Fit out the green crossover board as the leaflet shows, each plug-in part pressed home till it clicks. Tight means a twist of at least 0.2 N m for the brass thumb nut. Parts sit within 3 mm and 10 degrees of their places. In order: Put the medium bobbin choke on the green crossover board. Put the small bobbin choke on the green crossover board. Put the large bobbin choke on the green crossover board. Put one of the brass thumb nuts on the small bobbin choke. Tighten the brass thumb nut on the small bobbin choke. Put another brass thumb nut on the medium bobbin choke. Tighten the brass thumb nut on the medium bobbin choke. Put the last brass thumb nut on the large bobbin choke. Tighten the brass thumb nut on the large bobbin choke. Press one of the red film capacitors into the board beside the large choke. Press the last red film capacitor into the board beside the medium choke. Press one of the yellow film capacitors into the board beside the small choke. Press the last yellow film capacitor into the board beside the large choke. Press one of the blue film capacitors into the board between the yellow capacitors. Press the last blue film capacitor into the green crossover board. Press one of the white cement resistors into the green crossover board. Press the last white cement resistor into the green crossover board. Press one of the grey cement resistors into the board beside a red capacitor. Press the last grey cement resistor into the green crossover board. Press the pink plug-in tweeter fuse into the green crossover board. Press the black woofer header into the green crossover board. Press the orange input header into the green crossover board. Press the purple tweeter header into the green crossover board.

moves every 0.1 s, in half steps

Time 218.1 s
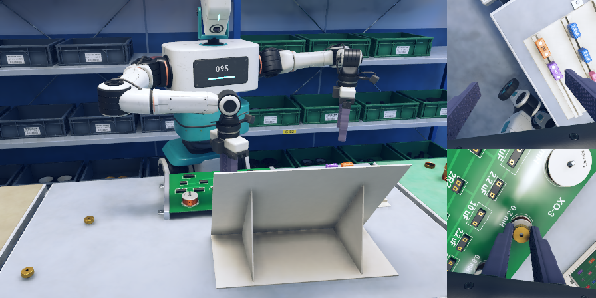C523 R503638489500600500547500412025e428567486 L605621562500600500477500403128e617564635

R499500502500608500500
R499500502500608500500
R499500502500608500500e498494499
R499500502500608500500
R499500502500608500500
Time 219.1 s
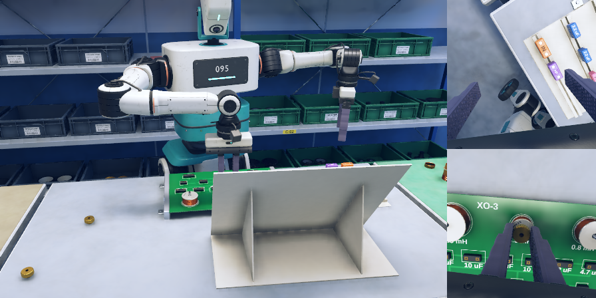C523 R503639489500600499400500503025e428568486 L605621562500600500477500403128e617564635

R499500502502610501500e498494499
R499500502500610500500
R499502502500608500500
R501502503500608500500
R501500503501600498511
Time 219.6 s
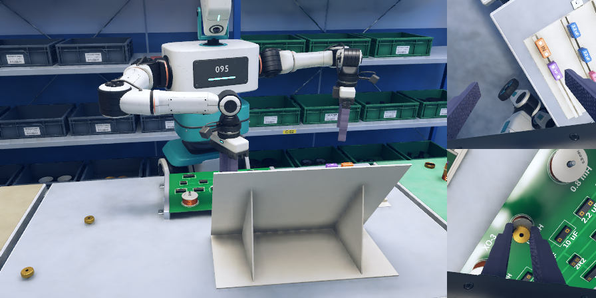C523 R503639489500600500452500588025e428568486 L605621562500600500477500403128e617565635

R499500502501554498500
R499500502500498500500
R500500500500446500500
R500500500500410500500
R500500500500396500500
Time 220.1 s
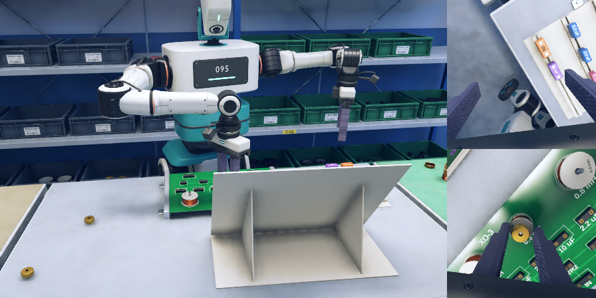C523 R503639490500600500433500574036e428568486 L605621562500600500477500403128e617565635

R500500500500394500500
R501500498500394500500
R501500498500394500500e500494500
R500500500500394500500
R500500500500394500500
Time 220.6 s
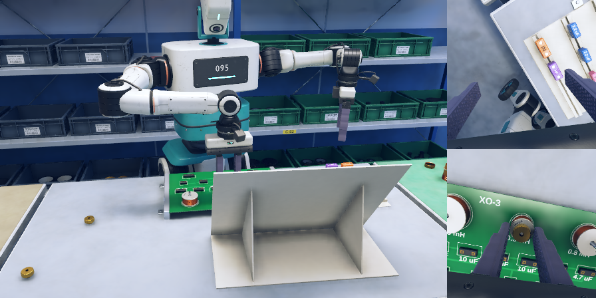C523 R503639489500600500404500471036e428568486 L605621562500600500477500403128e617564635

R500500500500394500500
R500500500500394500500
R500500500500394500500
R500500500500394500500
R500500500500394500500e498492499
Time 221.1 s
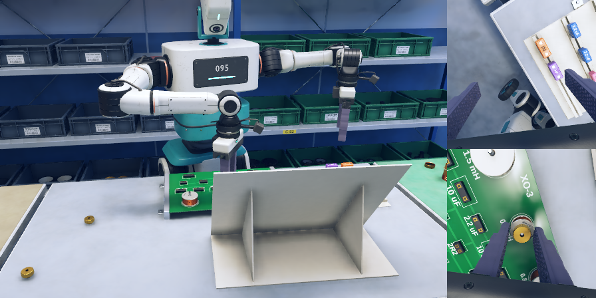C523 R503639489500600500476500403036e428568486 L605621562500600500477500403128e617564635

R499500502500394500500
R500498500500394500500
R501500498500392500500
R500500500500394500500
R500500500500394500500
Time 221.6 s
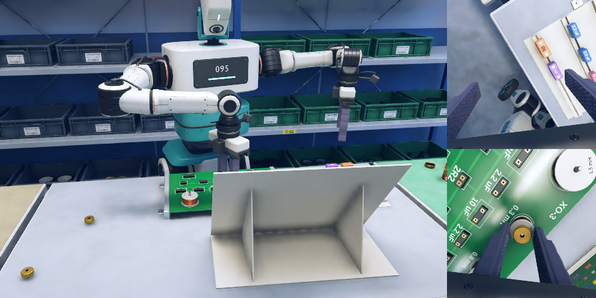C523 R503639490500600500570500429036e428567486 L605621562500600500477500403128e617564635

R500500500500394500500
R500500500500394500500
R500500500500394500500
R500500500500394500500e503492499
R500500500499394502500
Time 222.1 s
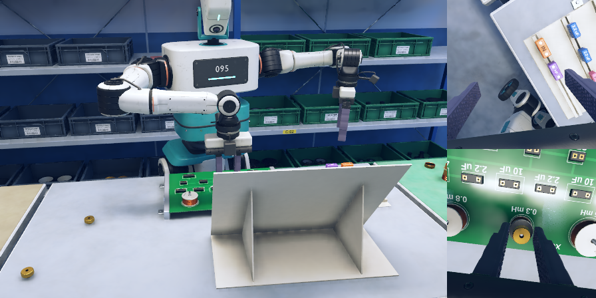C523 R503639490500600500597500524036e428567486 L605621562500600500476500403128e617564635

R500500500499392502500
R500500500500392500500
R500500500500394500500
R500500500500394500500
R502500501500400500464
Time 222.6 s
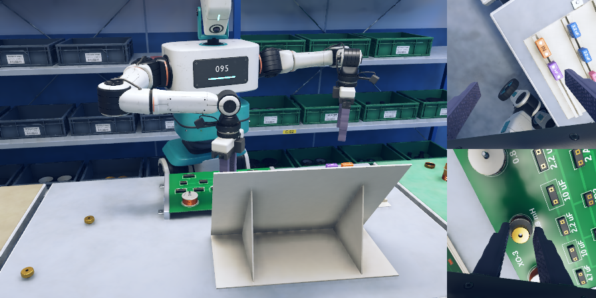C523 R503639490500600500530500595036e428567486 L605621562500600500476500403128e617564635

R500500500500436500500
R500500500500474500500
hold
R501500503500498500500
hold
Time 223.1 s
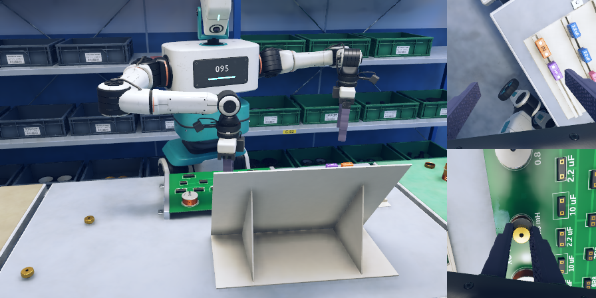C523 R503639489500600500509500600025e428567486 L605621562500600500477500403128e617564635

hold
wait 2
R501500503500548500500
R501500503500594500500e503494499
R501500503500608500500
R501500503500610500500
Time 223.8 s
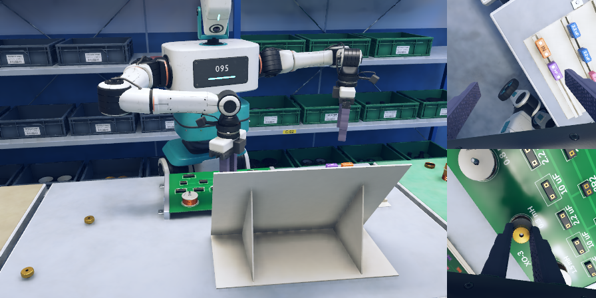C523 R503639489500600500561500579025e428566486 L605621562500600500477500403128e617564635

R501500503500608500500
R501500503500608500500
R499500502500610500500
R499500502501610498500
R499500502501608498500e498496499
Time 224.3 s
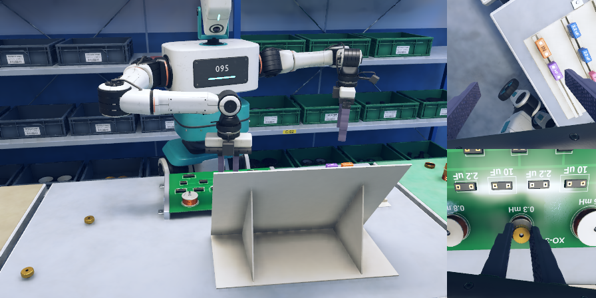C523 R503639489500600500599500486025e428568486 L605621562500600500477500403128e617564635

R499500502503608499500
R499500502503608499500
R499500502500608500500
R499500502500608500500
R499500502500610500500
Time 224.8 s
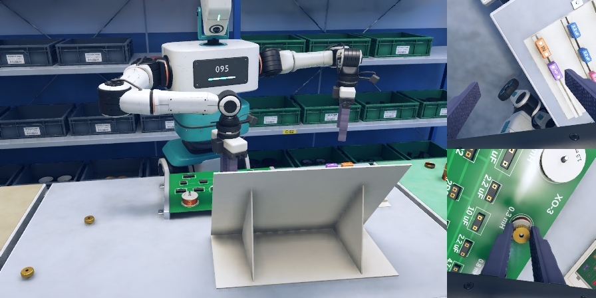C523 R503639489500600500538500408025e428567486 L605621562500600500477500403128e617564635

R499500502500610500500
R499500502500608500500e500498500
R499500502500608500500
R499500502500608500500
R499500502500608500500
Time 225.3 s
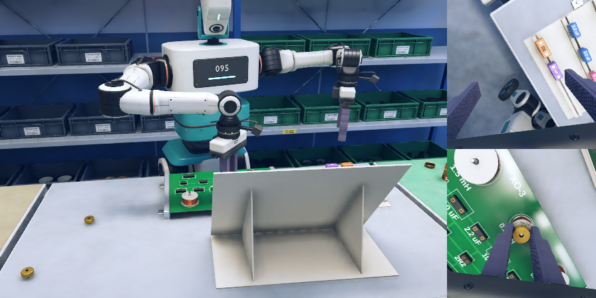C523 R503639489500600500439500421025e428568486 L605621562500600500476500403128e617564635

R499500504500608500500
R499500504500608500500e500498500
R499500504500608500500
R499500504500608500500
R500500504501608498500
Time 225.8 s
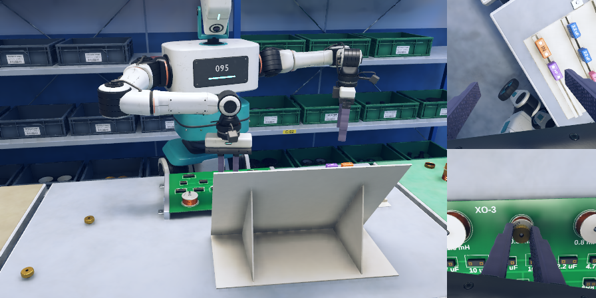C523 R503639489500600499401500513025e428568486 L605621562500600500477500403128e617564635

R500500504501608498500e500500500
R501500503503608499500
R501500503503608499500
R501500503500600500511
R501500503500556500500
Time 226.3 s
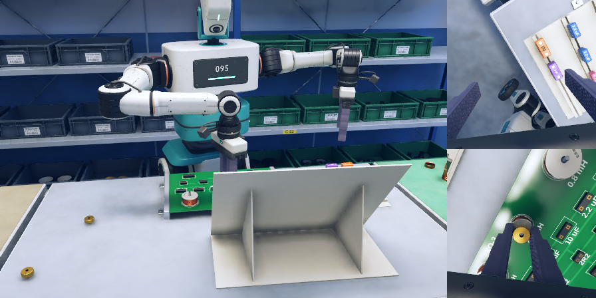C523 R503639489500600499459500591025e428569486 L605621562500600500477500403128e617564635

R501500503501500498500
R501500503501446498500
R500500500500410500500
R500500500500396500500e504492500
R500500500500394500500
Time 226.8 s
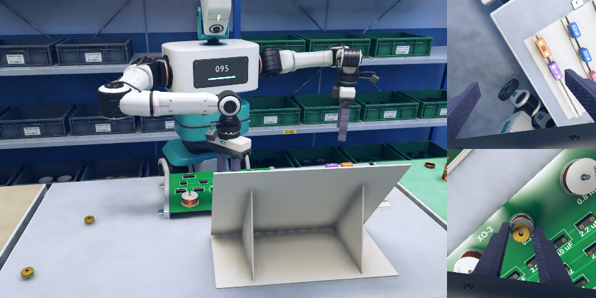C523 R503639490500600500419500559036e428568486 L605621562500600500476500403128e617564635

R500498500500394500500
R498498499500394500500
R500500500500394500500
R500502500500394500500
R500500500500394500500
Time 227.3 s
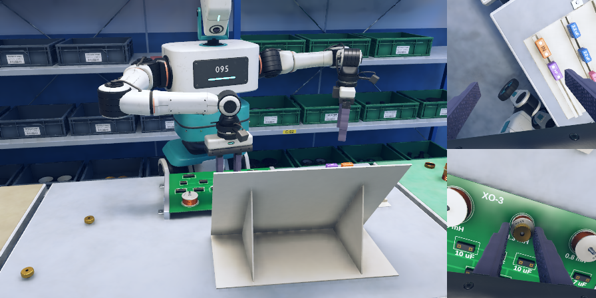C523 R503639490500600500408500461036e428568486 L605621562500600500477500403128e617565635

R500500500498394499500e500492500
R500500500498394499500
R500500500500394500500
R500500500500392500500
R500500500500392500500
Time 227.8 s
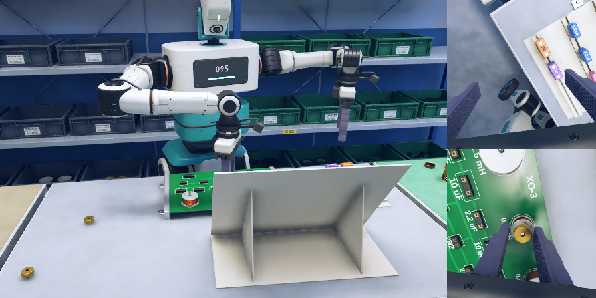C523 R503639490500600500475500403036e428567486 L605621562500600500476500403128e617564635

R500500500500394500500
R500500500500394500500
R500500500500394500500
R500500500500394500500
R500500500500394500500e504492500
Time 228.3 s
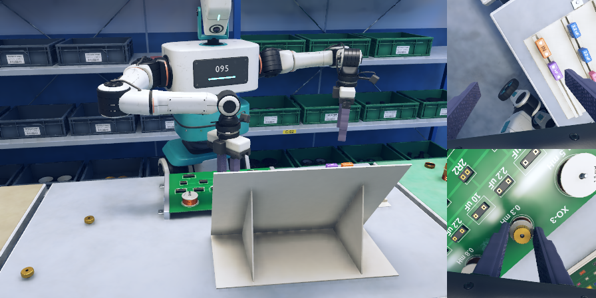C523 R503639490501600500577500437036e428568486 L605621562500600500477500403128e617564635

R500500500499394502500
R500500500500394500500
R500500500500394500500
R500500500500394500500
R500500500500394500500
